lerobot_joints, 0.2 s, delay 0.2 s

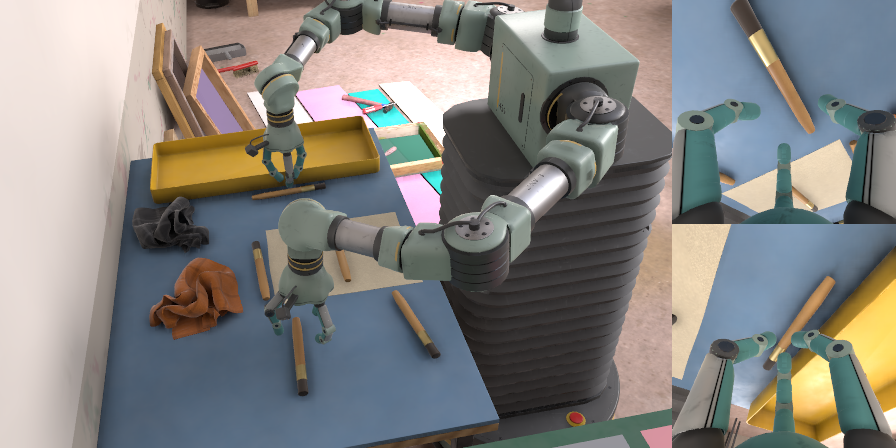R joints 98 30 -111 85 -107 88 -67, 562 -178 61, 0 0 -100, 7 -100 0, 21, tips 0 -19 147, 16 9 147, -16 10 147. L joints 85 43 -91 82 -126 99 7, 579 289 46, 6 0 -100, 100 -4 6, 70, tips 0 51 147, 32 -19 140, -35 -20 143. Torso joints 311. Base. Camera 619 1151 961, -10 -78 -62, -98 16 -5
{"right_j1.pos": 98.1, "right_j2.pos": 29.7, "right_j3.pos": -110.8, "right_j4.pos": 84.5, "right_j5.pos": -107.0, "right_j6.pos": 88.0, "right_j7.pos": -67.3, "right_grip.pos": 15, "right_thumb_x.pos": 0.0, "right_thumb_y.pos": -19.1, "right_thumb_z.pos": 146.6, "right_index_x.pos": 15.9, "right_index_y.pos": 9.1, "right_index_z.pos": 146.8, "right_middle_x.pos": -15.8, "right_middle_y.pos": 9.6, "right_middle_z.pos": 146.7, "left_j1.pos": 85.1, "left_j2.pos": 42.9, "left_j3.pos": -90.9, "left_j4.pos": 82.3, "left_j5.pos": -125.6, "left_j6.pos": 99.0, "left_j7.pos": 7.0, "left_grip.pos": 49, "left_thumb_x.pos": 0.0, "left_thumb_y.pos": 51.2, "left_thumb_z.pos": 146.7, "left_index_x.pos": 32.3, "left_index_y.pos": -18.8, "left_index_z.pos": 139.7, "left_middle_x.pos": -35.5, "left_middle_y.pos": -20.3, "left_middle_z.pos": 142.8, "t1.pos": 310.7, "forward.pos": 0.0, "left.pos": 0.0, "turn_left.pos": 0.0}

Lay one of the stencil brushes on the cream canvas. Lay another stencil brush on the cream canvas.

{"right_j1.pos": 98.1, "right_j2.pos": 29.7, "right_j3.pos": -110.8, "right_j4.pos": 84.5, "right_j5.pos": -107.0, "right_j6.pos": 88.0, "right_j7.pos": -67.4, "right_grip.pos": 15, "right_thumb_x.pos": 0.0, "right_thumb_y.pos": -18.8, "right_thumb_z.pos": 147.3, "right_index_x.pos": 16.3, "right_index_y.pos": 9.2, "right_index_z.pos": 147.0, "right_middle_x.pos": -16.2, "right_middle_y.pos": 9.7, "right_middle_z.pos": 146.9, "left_j1.pos": 85.5, "left_j2.pos": 42.4, "left_j3.pos": -91.4, "left_j4.pos": 79.9, "left_j5.pos": -124.9, "left_j6.pos": 99.5, "left_j7.pos": 4.7, "left_grip.pos": 33, "left_thumb_x.pos": 0.0, "left_thumb_y.pos": 32.9, "left_thumb_z.pos": 134.5, "left_index_x.pos": 26.4, "left_index_y.pos": -15.0, "left_index_z.pos": 132.5, "left_middle_x.pos": -25.7, "left_middle_y.pos": -14.8, "left_middle_z.pos": 132.7, "t1.pos": 310.7, "forward.pos": 0.1, "left.pos": 0.0, "turn_left.pos": 0.0}
